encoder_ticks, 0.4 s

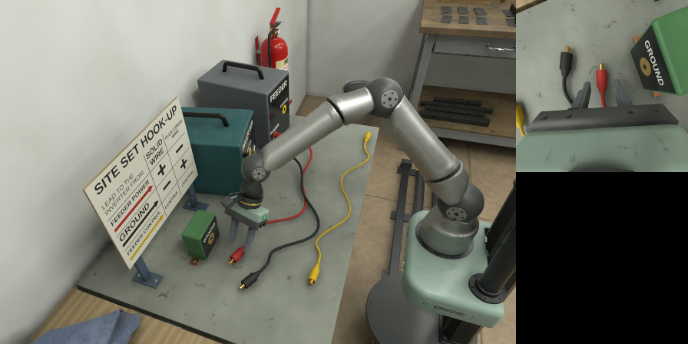R joints 10 38 46 89 -9 44 -44, 589 296 52, 13 43 -89, 96 -27 0, 42. Torso joints 356. Base. Camera 271 819 857, 31 -67 -67, -93 -36 -7
2159,2481,2570,3060,1945,2549,1550,42,356,0,0,2048

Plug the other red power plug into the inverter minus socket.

2129,2499,2542,3068,1932,2507,1583,42,356,0,0,2048
